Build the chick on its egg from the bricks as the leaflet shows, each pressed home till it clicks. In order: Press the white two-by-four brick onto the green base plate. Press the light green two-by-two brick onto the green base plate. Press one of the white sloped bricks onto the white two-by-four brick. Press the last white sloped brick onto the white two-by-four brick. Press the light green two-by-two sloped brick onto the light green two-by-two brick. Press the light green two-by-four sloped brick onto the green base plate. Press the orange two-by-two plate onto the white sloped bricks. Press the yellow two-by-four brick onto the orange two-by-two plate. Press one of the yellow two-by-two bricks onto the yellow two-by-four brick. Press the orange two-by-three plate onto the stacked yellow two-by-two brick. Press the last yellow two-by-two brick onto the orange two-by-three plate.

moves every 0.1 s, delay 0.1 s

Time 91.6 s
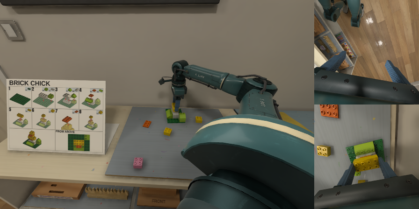C532 R528593393498600501497498600063e580544339 L405544211501600500434500425110e414505139 E451532

hold
hold
hold
R501508499
R501501499499500499514
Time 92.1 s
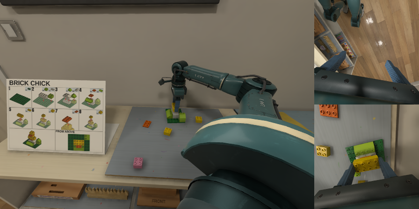C532 R528593393498600501497499600063e579544339 L405544211501600500434500425110e413505139 E451532

R501499500
R500498500
hold
hold
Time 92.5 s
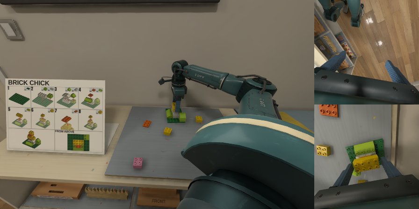C532 R528593393499600500497500600077e579544338 L405544211501600500434500425110e414504139 E451532

hold
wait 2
R500494500
R500488500500500500477
R499480498
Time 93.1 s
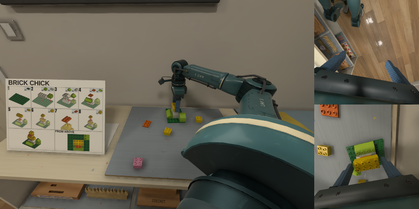C532 R528592392499600500497500600077e579544338 L405544211501600500434500425110e414505139 E451532

R497478494500501500500
R493482481500506500500
R488489467500512499500
R483496455499518499500
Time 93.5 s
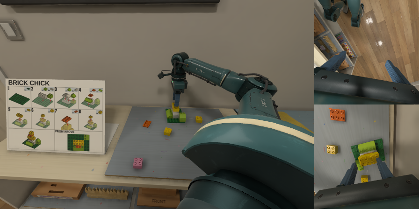C532 R526584389499600500500500600054e580543338 L405544211501600500434500425110e414505139 E451532

R479499447499521499500
R479502447499521499500
R481504453499519500500
R487511467499512500500
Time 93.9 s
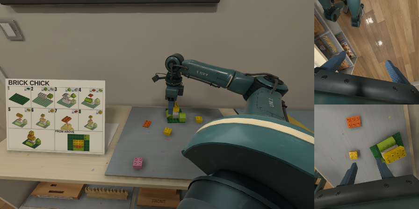C532 R518583369501600501528499596054e583541335 L405544211501600500434500425110e413505139 E451532

R493519480
R497529491
R499533497
R500530500
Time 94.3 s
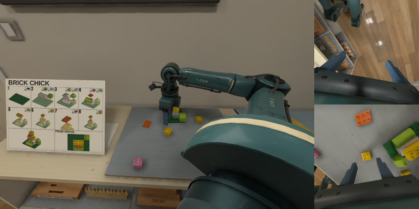C532 R514590359501600500538499593054e584541334 L405544211501600500434500425110e414505139 E451532

R500523500
R500515500
R499509500
hold
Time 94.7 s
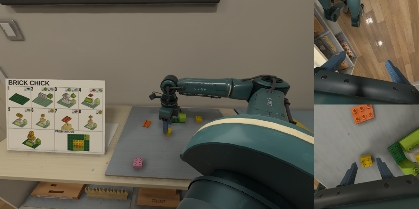C532 R514600359501600500537500593054e584541334 L405544211501600500434500425110e413505139 E451532

R500501500
hold
hold
R501502499500501500500
R503504498
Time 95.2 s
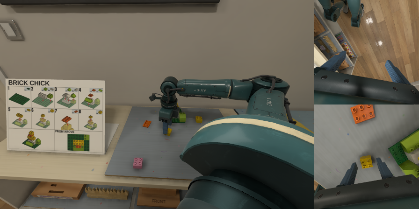C532 R514601359501600500537500593054e584542334 L405544211501600500434500425110e413505139 E451532

R503506499
R502507500500500500460
R500507500500500500460
R500505500500500500460
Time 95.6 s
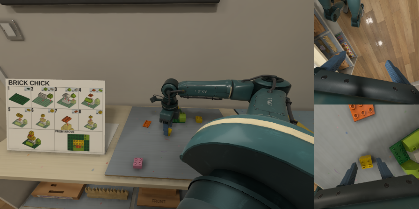C532 R515604359501600500538500592052e585541334 L405544211501600500434500425110e413505139 E451532

R500503500500500500460
R500501500500500500466
hold
hold
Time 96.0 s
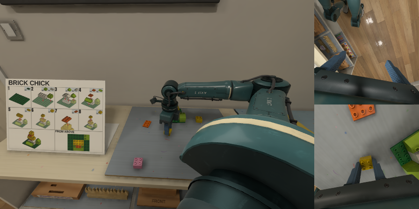C532 R515605359501600500538500592030e585541334 L405544211501600500434500425110e413505139 E451532

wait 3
R500494500
R501485502
R504473512500496501500
R509465525500492501500
R513459537500487500500
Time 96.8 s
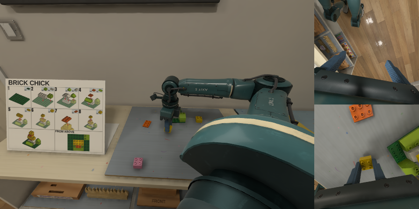C532 R516599360500600500536500593030e585541333 L405544211501600500434500425110e414505139 E451532

R515458545501482500500
R516458548501480500500
R517459548501481500500
R515466543501484500500
